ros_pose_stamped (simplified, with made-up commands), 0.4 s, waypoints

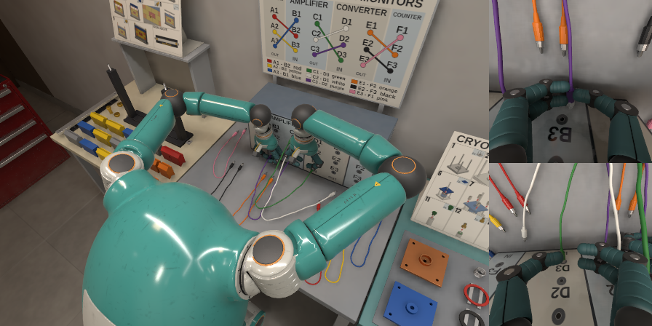R 509 -100 102, 12 1 -99, 0 100 1, 18, tips 0 -18 129, 12 17 130, -12 17 130. L 530 51 33, 12 -4 -99, 0 100 -4, 4, tips 0 11 129, 12 -9 130, -12 -10 130. Base. Camera -115 -366 868, 51 43 -74, 56 -82 -10
right_pose: {position: {x: 0.5087, y: -0.0995, z: 0.1021}, orientation: {x: -0.001, y: 0.998, z: 0.005, w: 0.059}}
right_gripper: {position: 0.0184}
right_thumb: {thumb_x: 0.0000, thumb_y: -0.0183, thumb_z: 0.1294}
right_index: {index_x: 0.0115, index_y: 0.0173, index_z: 0.1305}
right_middle: {middle_x: -0.0115, middle_y: 0.0171, middle_z: 0.1302}
left_pose: {position: {x: 0.5298, y: 0.0511, z: 0.0333}, orientation: {x: 0.000, y: 0.998, z: -0.018, w: 0.061}}
left_gripper: {position: 0.0036}
left_thumb: {thumb_x: 0.0000, thumb_y: 0.0112, thumb_z: 0.1290}
left_index: {index_x: 0.0115, index_y: -0.0089, index_z: 0.1296}
left_middle: {middle_x: -0.0115, middle_y: -0.0100, middle_z: 0.1302}
base: {forward: 0.0000, left: 0.0000, turn_left: 0.000}

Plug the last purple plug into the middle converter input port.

right_pose: {position: {x: 0.5080, y: -0.1286, z: 0.1020}, orientation: {x: -0.001, y: 0.998, z: 0.005, w: 0.059}}
right_gripper: {position: 0.0187}
right_thumb: {thumb_x: 0.0000, thumb_y: -0.0186, thumb_z: 0.1294}
right_index: {index_x: 0.0115, index_y: 0.0170, index_z: 0.1303}
right_middle: {middle_x: -0.0115, middle_y: 0.0181, middle_z: 0.1300}
left_pose: {position: {x: 0.5287, y: 0.0222, z: 0.1597}, orientation: {x: 0.004, y: 0.998, z: -0.015, w: 0.062}}
left_gripper: {position: 0.0000}
left_thumb: {thumb_x: 0.0000, thumb_y: -0.0006, thumb_z: 0.1209}
left_index: {index_x: 0.0115, index_y: 0.0008, index_z: 0.1244}
left_middle: {middle_x: -0.0115, middle_y: 0.0008, middle_z: 0.1243}
